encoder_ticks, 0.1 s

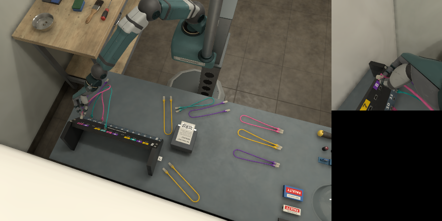R joints -57 47 76 7 70, 447 673 1052, -21 72 -67, 98 13 -17, 1, tips 16 36 124, 16 58 126, 6 45 63. Torso joints 670. Base. Camera -131 929 2090, 16 -34 -93, -95 -31 -5
1395,2582,2907,2126,2844,1,16,36,124,16,58,126,6,45,63,670,0,0,2048

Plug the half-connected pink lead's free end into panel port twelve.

1409,2629,2854,2144,2841,0,17,50,119,18,43,120,6,45,63,670,0,0,2048
